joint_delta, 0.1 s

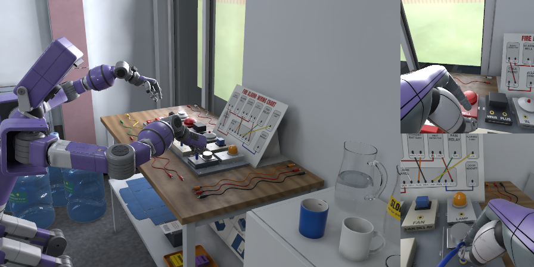R joints 118 40 -74 80 57 -59 79, 734 -157 881, 21 46 -86, 91 -42 0, 0, tips 15 38 125, 16 53 126, 6 44 64, -10 42 56. L joints 129 52 -70 80 70 -62 65, 715 259 1011, 30 -47 -83, -90 -42 -9, 7, tips 15 -31 125, 16 -62 126, 6 -44 74, -10 -40 66. Torso joints 264. Base. Camera 63 -1528 1552, 42 83 -36, 90 -44 1

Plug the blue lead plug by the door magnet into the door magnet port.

R493500499500495505502501t502517494i503483493m500501498r500501499 L500499500498500500499500t499501500i500500500m500500500r500500500 B500500500
